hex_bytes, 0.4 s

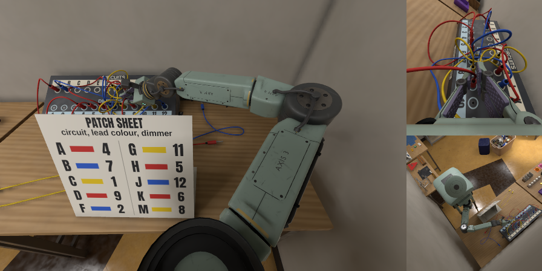R -299 349 519, -81 47 35, 3 -56 83, 10. Base. Head -2 47. Camera 1311, 0 73 68, 100 0 0

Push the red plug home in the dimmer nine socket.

71A7DF87D800800800EAE800800800800800
